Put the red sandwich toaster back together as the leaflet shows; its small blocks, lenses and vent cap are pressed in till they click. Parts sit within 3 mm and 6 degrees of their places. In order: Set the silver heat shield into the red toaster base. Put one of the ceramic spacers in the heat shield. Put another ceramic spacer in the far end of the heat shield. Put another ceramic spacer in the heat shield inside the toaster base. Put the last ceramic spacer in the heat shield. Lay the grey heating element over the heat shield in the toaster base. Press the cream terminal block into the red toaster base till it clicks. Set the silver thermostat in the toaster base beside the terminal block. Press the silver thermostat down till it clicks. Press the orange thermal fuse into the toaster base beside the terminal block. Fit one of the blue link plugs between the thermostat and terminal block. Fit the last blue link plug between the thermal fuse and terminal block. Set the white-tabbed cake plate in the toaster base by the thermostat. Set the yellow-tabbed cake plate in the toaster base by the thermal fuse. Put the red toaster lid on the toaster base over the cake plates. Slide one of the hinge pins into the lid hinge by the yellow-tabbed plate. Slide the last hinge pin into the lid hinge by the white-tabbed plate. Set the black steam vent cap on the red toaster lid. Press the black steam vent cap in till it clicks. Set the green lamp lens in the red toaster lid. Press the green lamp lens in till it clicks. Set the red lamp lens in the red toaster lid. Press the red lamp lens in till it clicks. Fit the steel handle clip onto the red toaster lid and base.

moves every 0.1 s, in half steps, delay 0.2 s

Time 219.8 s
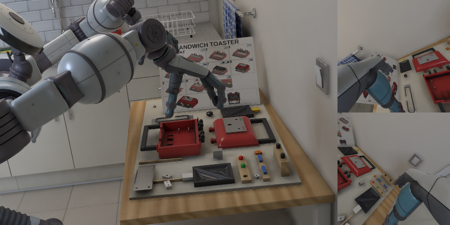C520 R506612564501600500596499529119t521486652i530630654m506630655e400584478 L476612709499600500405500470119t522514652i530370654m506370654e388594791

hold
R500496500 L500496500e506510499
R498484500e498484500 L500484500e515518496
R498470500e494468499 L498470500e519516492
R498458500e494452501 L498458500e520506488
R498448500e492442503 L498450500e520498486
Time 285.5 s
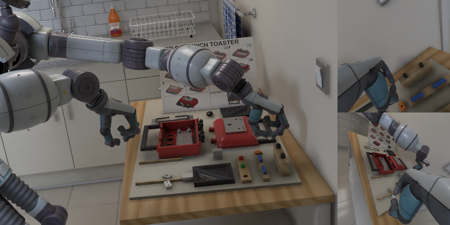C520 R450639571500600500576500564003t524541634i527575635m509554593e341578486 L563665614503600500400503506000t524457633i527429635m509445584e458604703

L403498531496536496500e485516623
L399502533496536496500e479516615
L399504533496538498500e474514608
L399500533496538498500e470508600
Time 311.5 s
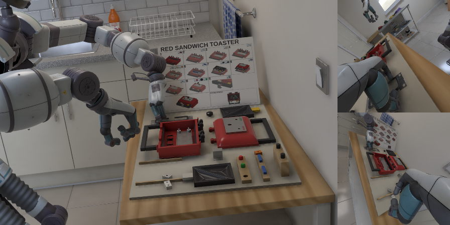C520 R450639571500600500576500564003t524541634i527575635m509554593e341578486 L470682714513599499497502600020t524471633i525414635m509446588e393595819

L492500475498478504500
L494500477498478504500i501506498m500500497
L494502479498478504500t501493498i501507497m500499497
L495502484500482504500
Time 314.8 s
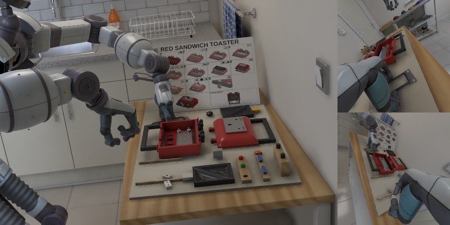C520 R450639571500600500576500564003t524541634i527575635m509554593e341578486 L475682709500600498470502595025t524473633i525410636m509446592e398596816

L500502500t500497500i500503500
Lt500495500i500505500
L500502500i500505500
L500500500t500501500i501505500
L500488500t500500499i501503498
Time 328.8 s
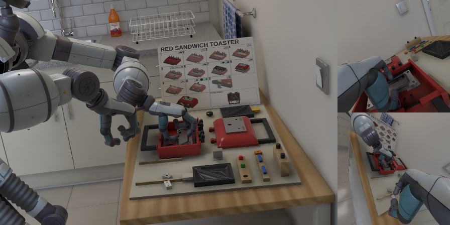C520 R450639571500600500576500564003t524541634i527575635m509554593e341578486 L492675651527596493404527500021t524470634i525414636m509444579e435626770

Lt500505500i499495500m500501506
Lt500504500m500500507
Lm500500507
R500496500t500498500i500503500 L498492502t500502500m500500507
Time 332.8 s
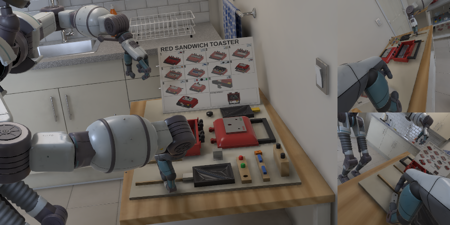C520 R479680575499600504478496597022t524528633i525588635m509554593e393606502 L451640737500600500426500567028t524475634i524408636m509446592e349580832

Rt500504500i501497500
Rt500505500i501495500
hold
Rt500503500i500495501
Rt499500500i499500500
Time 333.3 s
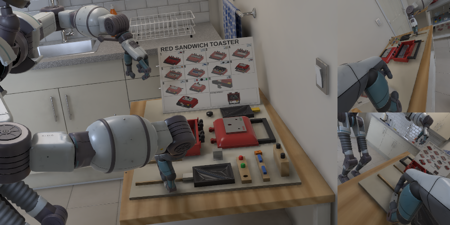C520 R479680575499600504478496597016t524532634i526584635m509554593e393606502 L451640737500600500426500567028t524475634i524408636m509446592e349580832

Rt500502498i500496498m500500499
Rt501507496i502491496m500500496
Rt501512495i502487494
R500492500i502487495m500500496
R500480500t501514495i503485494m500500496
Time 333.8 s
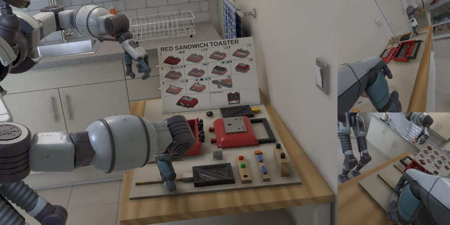C520 R479680575499600504478496597015t524532633i526583635m509554591e393606502 L451640737500600500426500567028t524475634i524408636m509446592e349580832

R500466500m500500496
R500452500i502486494m500500496
R501446518500502500500m500500496
R500446550500504500500e514484503
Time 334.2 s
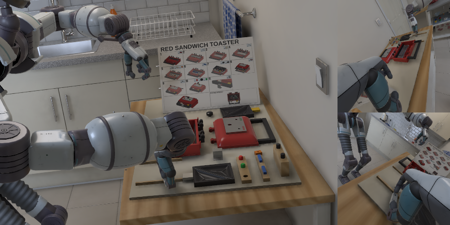C520 R479676575499600504478496597015t525532634i527582635m509554586e392605501 L451640737500600500426500567028t524475634i524408636m509446592e349580832

R502460580500506500500m500500496e527492512
R503480600500510500500e537504521
R502496608500510502500e540512525
R502498608500510500500m500502498e544512529
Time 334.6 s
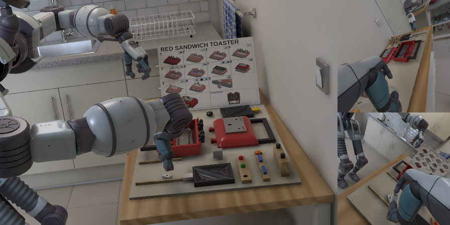C520 R479665584500600504481496598015t525532634i526582635m509554582e395602502 L451639737500600500426500567028t524475634i524408636m509446592e349580832

R502498608502510498500e546510532
R502500608502512498500
R500502608502512500500
R502500608502510500500
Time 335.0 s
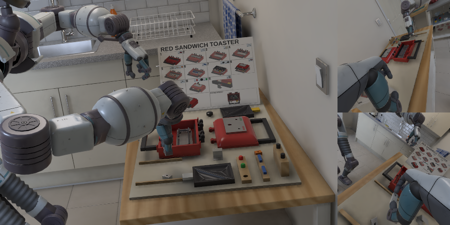C520 R480665608499600504488496599016t525532634i526582635m509556579e405604509 L451639737500600500426500567028t524475634i524408636m509446592e349580832

R502500610502510498500e553512546
R502500610500510498500e556504550
R502508602500510498500
R501522590502510498500
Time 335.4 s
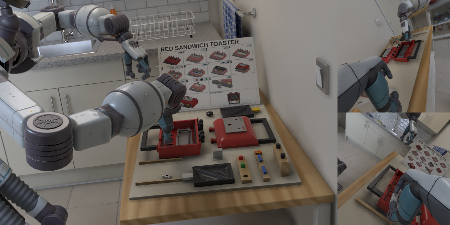C520 R481665632499600504497496600016t525532634i526582635m509556578e416607518 L451640737500600500426500567028t524475634i524408636m509446592e349580832

R501536566
R499542534
R501536512
R500518502
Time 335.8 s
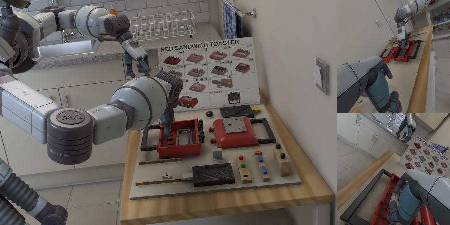C520 R481669651500600504503496600016t525532634i526582635m509556578e425611528 L451640737500600500426500567028t524475634i524408636m509446592e349580832

R500504500500502500500
hold
hold
hold
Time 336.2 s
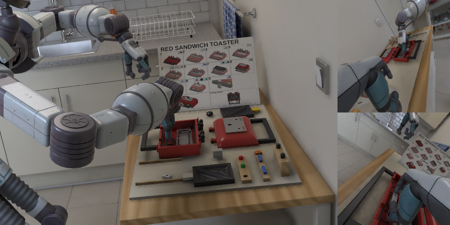C520 R481674653500600504503496600016t525532634i526582635m509556578e426614530 L451639737500600500426500567028t524475634i524408636m509446592e349580832

hold
R500510500500498502500e504498504
R500518502500496504500
R500514502500496504500
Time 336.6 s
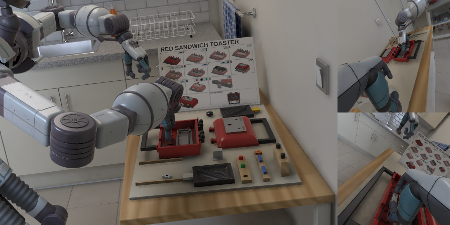C520 R481674653500600504503496600016t525532634i526582635m509556578e426614530 L451640737500600500426500567028t524475634i524408636m509446592e349580832

R500506500
hold
hold
hold
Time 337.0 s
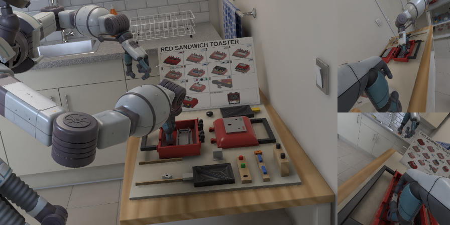C520 R481676653498600504501496600016t525532634i526582635m509556578e426614531 L451640737500600500426500567028t524475634i524408636m509446592e349580832

Rt501521490i504480490m500500501
R502502500498502500500t502527487i505475487
R502504498
R500506500t503528486i505473486
R500508500m500500499
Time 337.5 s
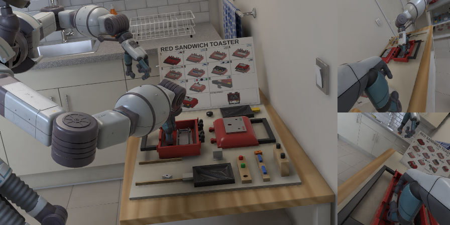C520 R481677653498600504502497600016t524532634i526582635m509556579e426614531 L451640737500600500426500567028t524475634i524408636m509446592e349580832

R500512500
R500516500
R500522500
R500526500
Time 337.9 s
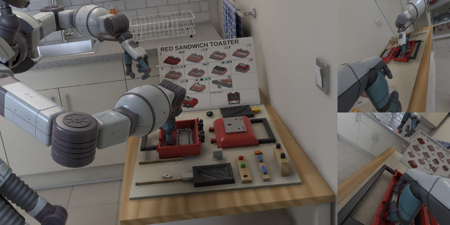C520 R481677653498600503502497600016t524532634i526582636m509556579e426614531 L451639737500600500426500567028t524475634i524408636m509446592e349580832

R500530500
R500536500
R500540500
R502534500
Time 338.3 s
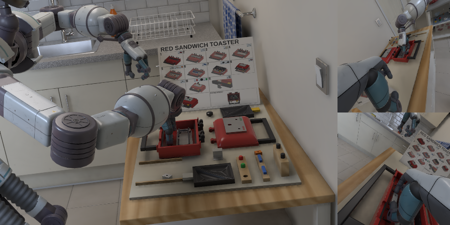C520 R481677653499600504502496600016t524532634i526582635m509556578e426615531 L451639737500600500426500567028t524475634i524408636m509446592e349580832

R500536500
R500538500
hold
hold
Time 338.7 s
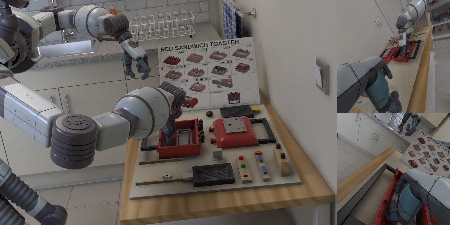C520 R481679653498600504502496600016t525532633i526582635m509556578e426616532 L450639737500600500426500567028t524475634i524408636m509446592e349580832

R500530500t502521492i504479491
R500524500t500507498i501492498
R500520500t500499500i500499500
R500512500500500500500i500501500
R500506500t500499500i500501500
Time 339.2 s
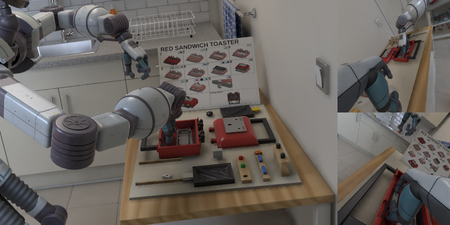C520 R481679653498600504502496600016t525532633i526582635m509556578e426616532 L451639737500600500426500567028t524475634i524408636m509446592e349580832

R498500500t500498500i500502500
R498498500t500497500i499503500e500492496
Rt500496500
Rt500498500m500500501
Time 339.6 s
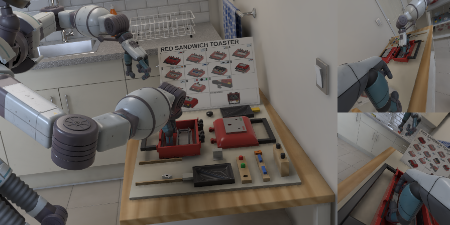C520 R481679653498600504502496600019t525531633i526584635m509556578e426616531 L451640737500600500426500567028t524475634i524408636m509446592e349580832

Rt500501500i500501500m500499506
Rt499502500m500499507
Rm500500507
R500496498i500499500m500499510
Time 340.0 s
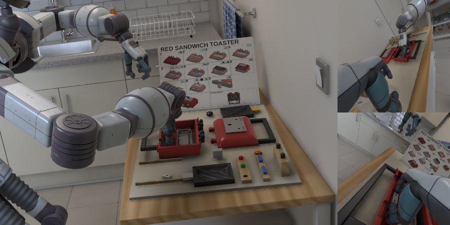C520 R481679653498600504502496600023t525528633i525586635m509556580e426615531 L451639737500600500426500567028t524475634i524408636m509446592e349580832

R500478496i500500501
R501458486t500506499i501494499m500499503
R499450460t500501500i500499500m500500501
R495458431500498500500t500502500i500497499e465472453
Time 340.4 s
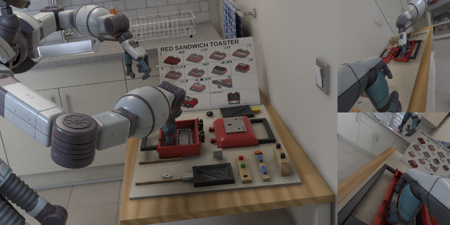C520 R481677652498600504502496600020t524529633i525586635m509554592e426614531 L451640737500600500426500567028t524475634i524408636m509446592e349580832

R497474411t501510497i502490496m500500498e452476444
R497492402502498500500t500499501i500500501m500500501e446484444
R497502400t500498501e442490446
R497502400500498500500e443490452
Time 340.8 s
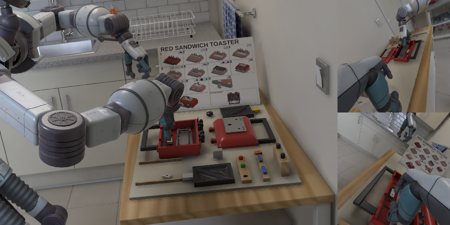C520 R481668639499600504502496600013t524534632i526581634m509554592e419609522 L451639737500600500426500567028t524475634i524408636m509446592e349580832

R499500402500498500500e445486456
R497502400500498500500e445486458
R497500400500498500500e447484462
R497502402e448486466
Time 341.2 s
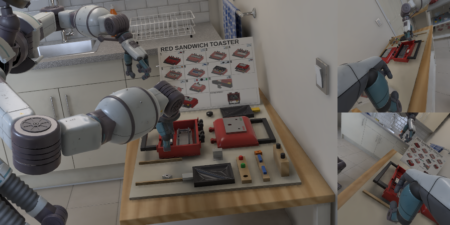C520 R480668618500600505500495600016t524532633i526584635m509554593e407606510 L451639737500600500426500567028t524475634i524408636m509446592e349580832

R497512410500498500500e456490473
R498526422e463496479
R500532448
R500534474
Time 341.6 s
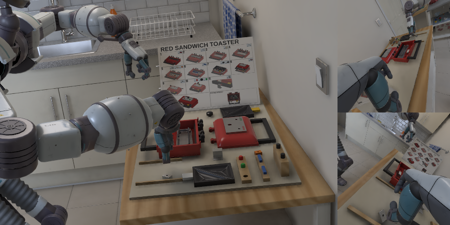C520 R479669596500600506499494600016t524532633i526584636m509554593e395604503 L451639737500600500426500567028t524475634i524408636m509446592e349580832

R500524494
hold
R500500500
hold
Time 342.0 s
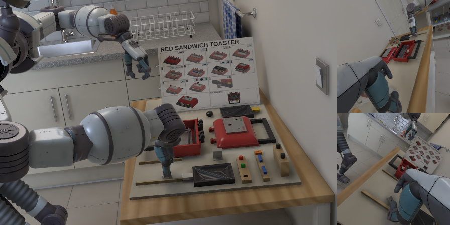C520 R479675589500600505499495600016t524532633i526584636m509554593e392605501 L451640737500600500426500567028t524475634i524408636m509446592e349580832

hold
hold
R500500502500490500500
R500500502500480500500
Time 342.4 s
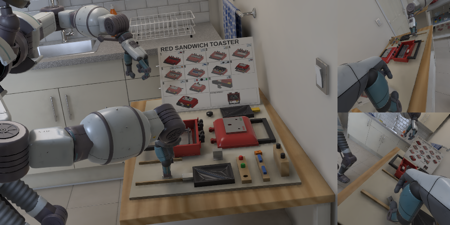C520 R479675589500600505499495600016t524532633i526584636m509554593e392605501 L451639737500600500426500567028t524475634i524408636m509446592e349580832

R502502500500472500500
R502502500500468500500
R500500502500466502500
R500500500500464502500e538502523
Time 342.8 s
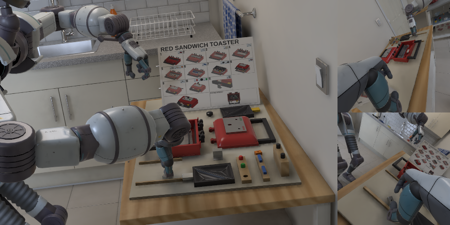C520 R479675589500600505483495598016t524532633i526584636m509554593e395606503 L451640737500600500426500567028t524475634i524408636m509446592e349580832

R502502500500462500500
R500500500500462500500
R500502502498464502500
R500502500498464502500
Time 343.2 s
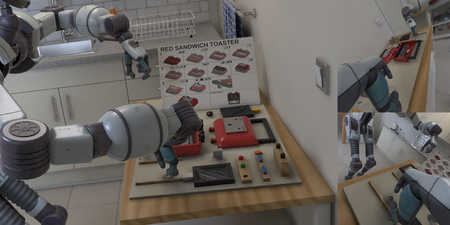C520 R479675589498600506457494590016t524532633i526584636m509554593e402607508 L451640737500600500426500567028t524475634i524408636m509446592e349580832

R500502500500464500500
R500502500500464500500
R500500502498468500500e530496522
R502502502498476502500
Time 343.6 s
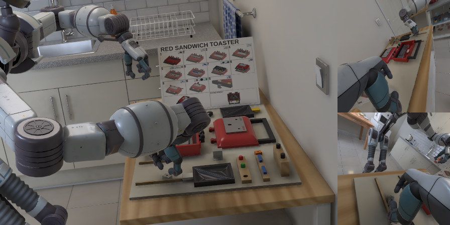C520 R479676589497600505434494575016t524532633i526584636m509554593e409609513 L451640737500600500426500567028t524475634i524408636m509446592e349580832

R502506500498486502500
R498516500498492500500
R498520500
R500520500
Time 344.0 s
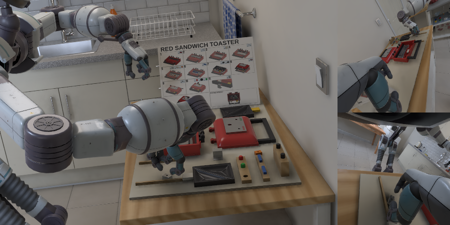C520 R479677589495600504423494564016t524532633i526584636m509554593e414609517 L451640737500600500426500567028t524475634i524408636m509446592e349580832

R500512500
R500506500
hold
R500502500
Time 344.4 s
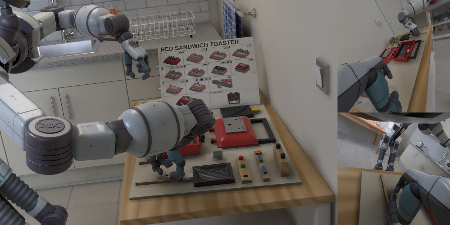C520 R479680589496600503423495563016t524532633i526584636m509554593e414610517 L451639737500600500426500567028t524475634i524408636m509446592e349580832

hold
R500500500
R498498500t499500501
R498500500
R498502500
R500504500
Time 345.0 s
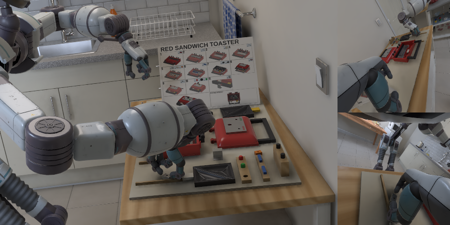C520 R478680589496600503423495563016t524532633i526584636m509554593e414610517 L451640737500600500426500567028t524475634i524408636m509446592e349580832

hold
Rt501500500
hold
Rt500502500i500498500
Rt500505500i500495500
Ri501495500
Ri501495500
Rt500502500i501495500
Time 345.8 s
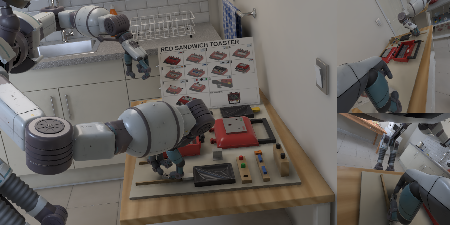C520 R478680589496600503423495563012t524535633i526581636m509554593e414611517 L451640737500600500426500567028t524475634i524408636m509446592e349580832

Rt500499499i500497498m500500499
Rt501505497i501493496m500500497
Rt501511495i502489493m500499496
R500500500t501513495i502488494m500500496
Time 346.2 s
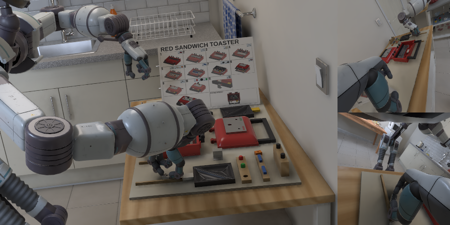C520 R478680589496600503423495563010t524535633i526578636m509554593e414611517 L451640737500600500426500567028t524475634i524408636m509446592e349580832

R500490500t502514495i503486494m500500496
R500476500m500500496
R500460500i502486494m500500496
R500452504m500500496e502478494
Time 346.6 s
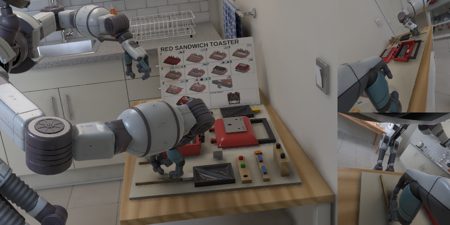C520 R478679589495600503423495563010t524535633i527578635m509554587e414610517 L451640737500600500426500567028t524475634i524408636m509446592e349580832

R500448522500504500500e508478499
R501450542500510500500m500500496e512484505
R503464562500520502500e511494509
R504482575502530502500e511502511
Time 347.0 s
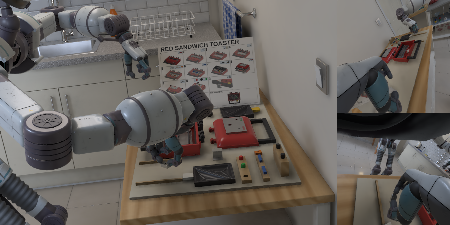C520 R478668592496600503424495565010t524535634i526577636m509554583e414607516 L451640737500600500426500567028t524475634i524408636m509446592e349580832

R504496587502536500500t501515493m500501498e509510511
R503498594500536498500e511512513
R503500600500536500500e515512517
R502500602502536500500e517512519
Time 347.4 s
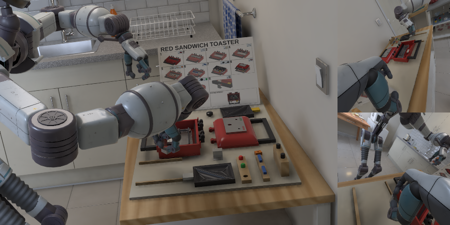C520 R479665609496600504440495580010t524535634i526577636m509555580e417606519 L451640737500600500426500567028t524475634i524408636m509446592e349580832

R504502603502536498500e518510521
R503502600502536498500e520510524
R503500600502538498500e522508526
R503502600502538498500e524508528
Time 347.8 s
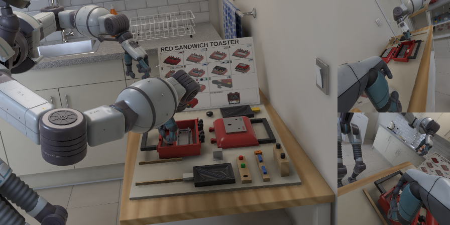C520 R480665631497600504463495593010t524535634i526577636m509555579e422608524 L451640737500600500426500567028t524475634i524408636m509446592e349580832

R505502599502536498500e526506532
R503504594502534498500e528504534
R502516580502530498500e522508530
R502530560502524498500e514516523
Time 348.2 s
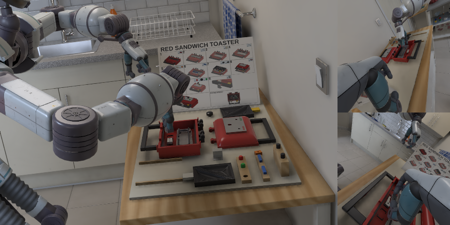C520 R481665652498600505489495599010t524535634i526577636m509555579e428610531 L451639737500600500426500567028t524475634i524408636m509446592e349580832

R501538534502514498500e507520517
R501540516e499520508
R502526506
hold
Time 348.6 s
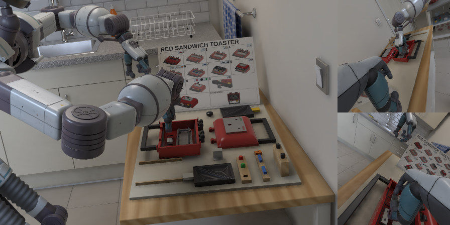C520 R482671664499600505504495600010t524535634i526577636m509555579e432612537 L451640737500600500426500567028t524475634i524408636m509446592e349580832

hold
hold
hold
R502506500
R502512502498502502500
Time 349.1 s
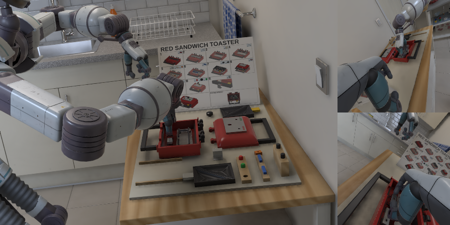C520 R482673664500600506504494600010t524535634i526577636m509555579e432614537 L451640737500600500426500567028t524475634i524408636m509446592e349580832

R502514502496502502500
R500512504496502502500
R500508502
hold
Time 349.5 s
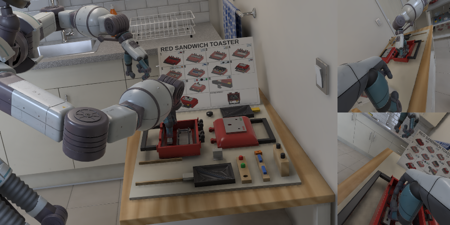C520 R482676664499600504505496600010t524535634i526577636m509555579e432614538 L451640737500600500426500567028t524475634i524408636m509446592e349580832

hold
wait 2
R500500502498500500500t503522489i504481490m500501500
R500502502496502502500t503527485i505476486
R500504502494502504500
